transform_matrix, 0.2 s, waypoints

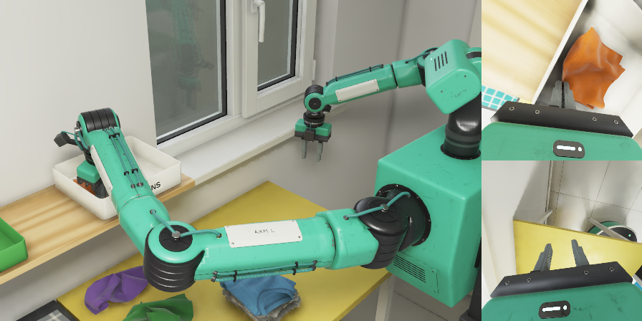R 682 -256 944, 0 0 -100, -90 -43 0, 40. L 638 536 1150, 24 -5 -97, 38 -91 14, 3. Base. Camera -458 1077 1907, 65 -58 -49, -67 -75 0
right matrix: 0.429 -0.903 0.002 0.682 -0.903 -0.429 0.004 -0.256 -0.002 -0.003 -1.000 0.944; gripper: 0.040
left matrix: 0.894 0.379 0.239 0.638 0.401 -0.915 -0.050 0.536 0.200 0.140 -0.970 1.150; gripper: 0.003
base: 0.000 0.000 0.000

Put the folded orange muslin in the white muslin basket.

right matrix: 0.429 -0.903 0.002 0.682 -0.903 -0.429 0.006 -0.256 -0.004 -0.004 -1.000 0.943
left matrix: 0.894 0.379 0.239 0.638 0.401 -0.915 -0.050 0.537 0.200 0.140 -0.970 1.146; gripper: 0.005
